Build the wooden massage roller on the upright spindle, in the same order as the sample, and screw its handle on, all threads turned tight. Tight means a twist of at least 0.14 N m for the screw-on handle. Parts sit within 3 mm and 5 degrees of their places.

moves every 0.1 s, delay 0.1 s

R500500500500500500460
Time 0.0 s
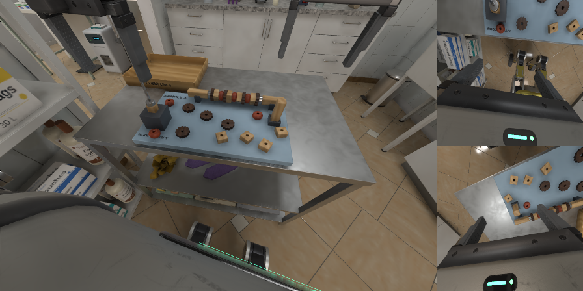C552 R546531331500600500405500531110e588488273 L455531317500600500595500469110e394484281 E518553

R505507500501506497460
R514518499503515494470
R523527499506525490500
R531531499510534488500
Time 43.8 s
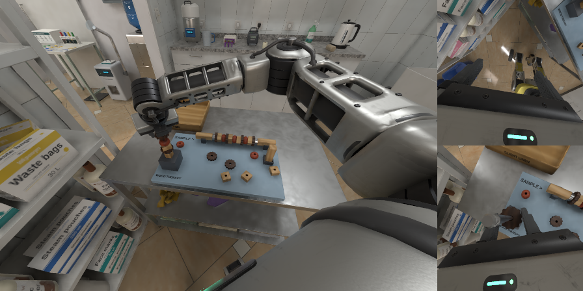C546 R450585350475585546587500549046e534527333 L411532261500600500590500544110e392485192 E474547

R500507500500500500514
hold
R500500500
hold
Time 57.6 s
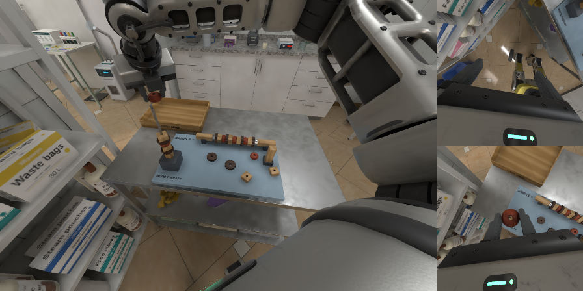C546 R452551350474585546586499550036e539501329 L411533262500600500590500544110e392485192 E474547

hold
hold
hold
hold
R501502500
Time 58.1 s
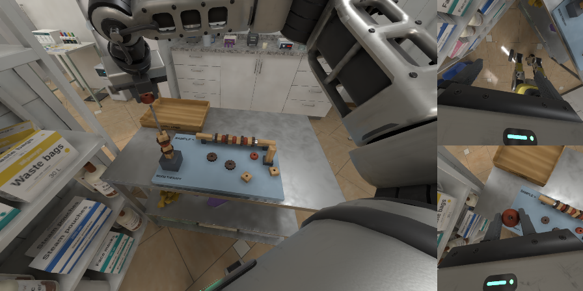C546 R449551350474585546587500549036e535501328 L411533261500600500590500544110e392485192 E474547

R502506500
R501510500
R500514500
R500525499
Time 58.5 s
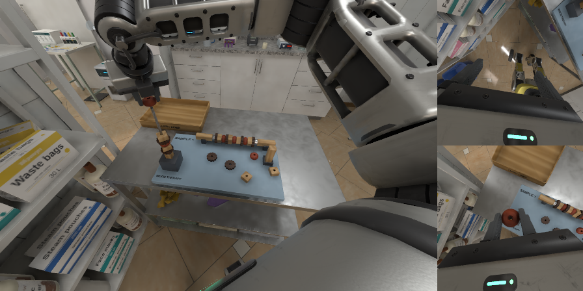C546 R449554350474585546587500549036e536502329 L411533261500600500590500544110e392485192 E474547

R500538500
R500547500
R500550500e493519504
R500543499e494517503
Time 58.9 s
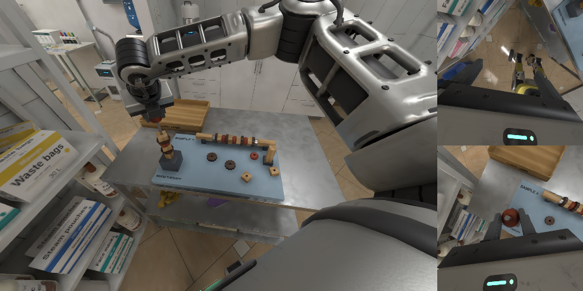C546 R449573350474585546587500549036e534511331 L411533261500600500590500544110e392485192 E474547

R501531500
R501517500
R500506500500500500515
R500501500
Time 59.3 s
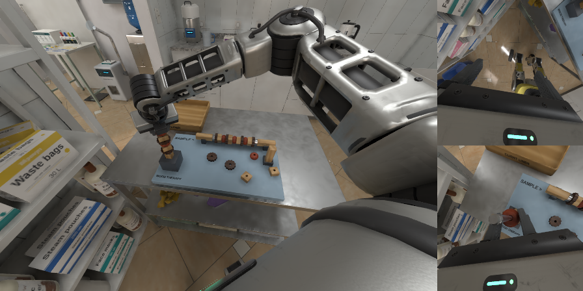C546 R450582350474585546587500549036e533515332 L411533261500600500590500544110e392485192 E474547

hold
hold
R501500498
R506499489
R513499479500501500500
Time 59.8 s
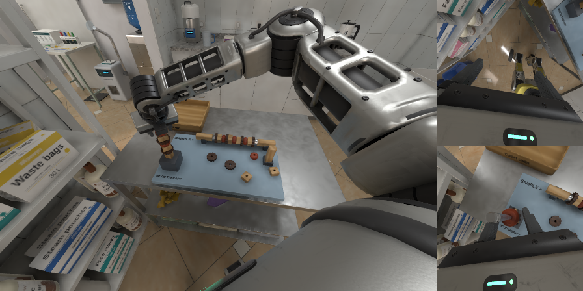C546 R450582349474585546587500549051e533515332 L411533261500600500590500544110e392485192 E474547

R525503474500506500500
R535510475500511499500
R539515483500516499500
R538518492500518500500e510503502
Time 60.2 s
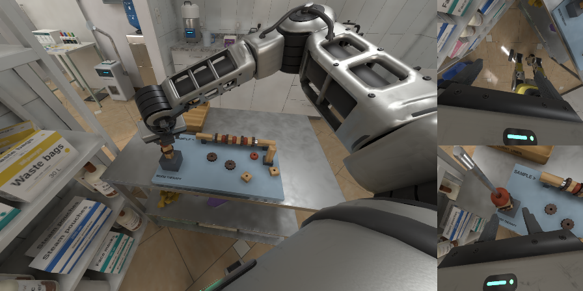C546 R460584340478585548591500542051e537514332 L411533262500600500590500544110e392485192 E474547

R537520496500519500500
R536520497500519500500
R537520496500519499500
R537519497500519499500
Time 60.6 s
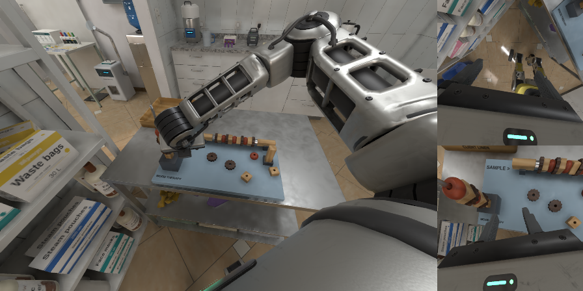C546 R477593337493585553599500512051e543519334 L411533261500600500590500544110e392485192 E474547

R537519496500519500500
R536519496500519500500
R537519496500519500500
R537519496500519500500e514510501
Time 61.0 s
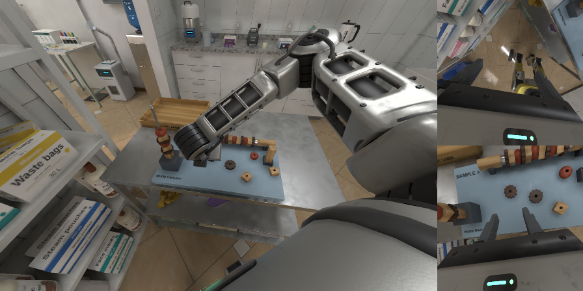C546 R491600335507585553599500488051e547523335 L411533262500600500590500544110e392485192 E474547

R537519496500519499500
R537519496500519499500
R537520496500519500500
R536519496500518500500e523520497
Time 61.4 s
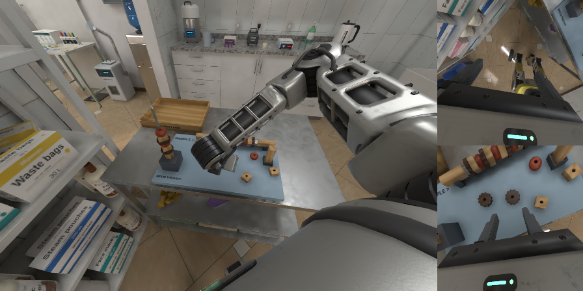C546 R507608334521585549592500461051e553529335 L411533262500600500590500544110e392485192 E474547

R536519495500518500500e526523495
R535518495500518500500
R530515497500516500500
R523512498500512499500
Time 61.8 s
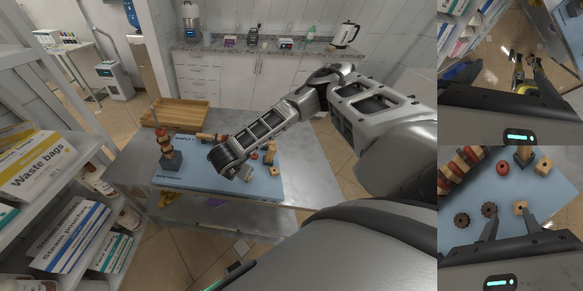C546 R522616332533585541578500437051e564537333 L411533261500600500590500544110e392485192 E474547

R512507498500506499500
R504502499500502500500
hold
hold
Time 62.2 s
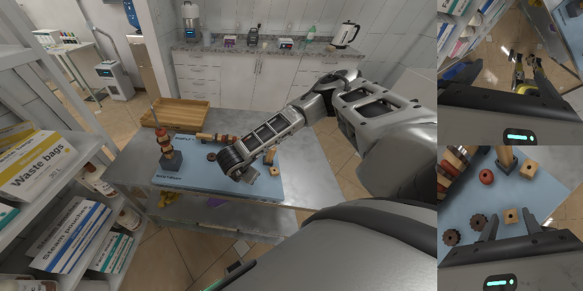C546 R529620331538585537570500429051e567539332 L411533261500600500590500544110e392485192 E474547

R499506502e501507499
R500513503e502514497
R502517503e502514497
R502516503
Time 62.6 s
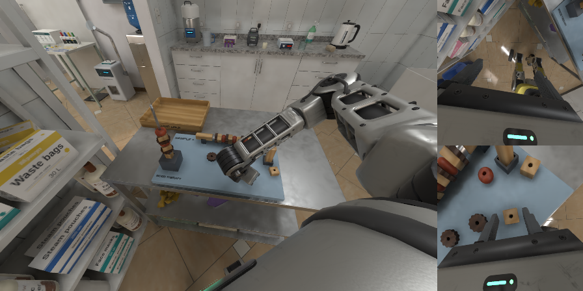C546 R529623332538585537570500429051e568543331 L411533262500600500590500544110e392485192 E474547

R501512502
hold
R500501500
R500500500
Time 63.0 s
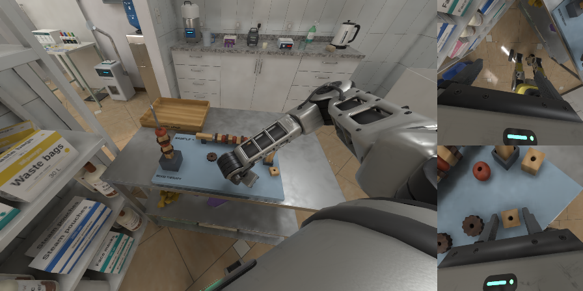C546 R529627333538585537570500429051e568544331 L411533261500600500590500544110e392485192 E474547

R500500500500500500471
hold
hold
hold
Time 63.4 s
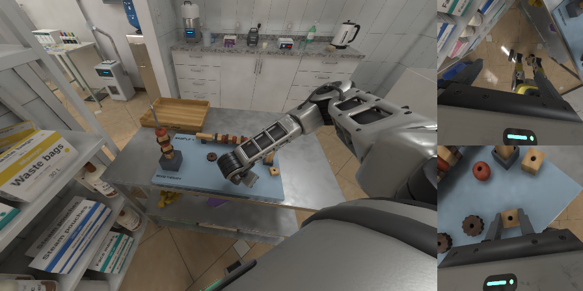C546 R529627333538585537570500429033e568544331 L411533261500600500590500544110e392485192 E474547

R500494500
R499482500
R492469502500496500500
R481461505500490500500
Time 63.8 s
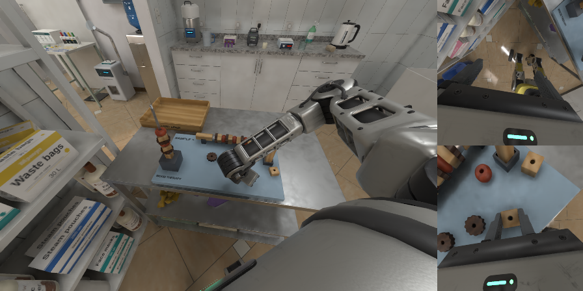C546 R529622333538585537571500429033e569541331 L411533261500600500590500544110e392485192 E474547

R471457507500486500500
R465458508500483500500e482476506
R463459508500482500500e483474506
R463460508500481500500e483475504 Le500500500
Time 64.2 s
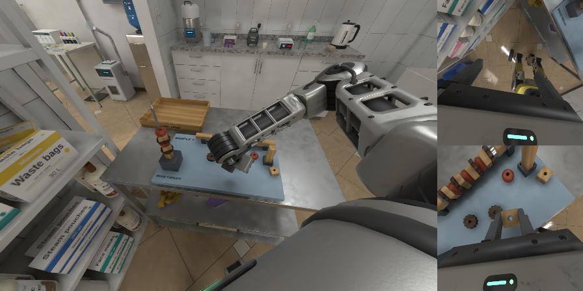C546 R516604336529585545584500446033e563531333 L411533261500600500590500544110e392485192 E474547

R463460508500481500500
R463460509500481500500
R463459509500482500500
R463459508500481500500
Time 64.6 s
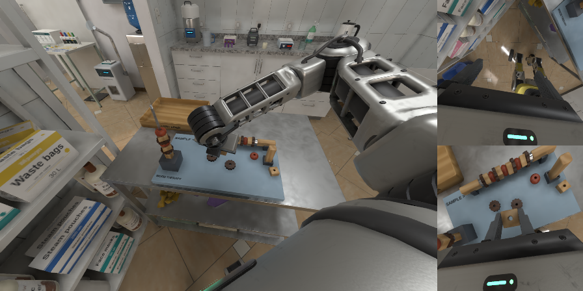C546 R502589339517585550595500468033e559524334 L411533261500600500590500544110e392485192 E474547

R463460508500481500500
R463460508500481500500e488478497
R462460508500482501500e487477496
R462459508500482501500
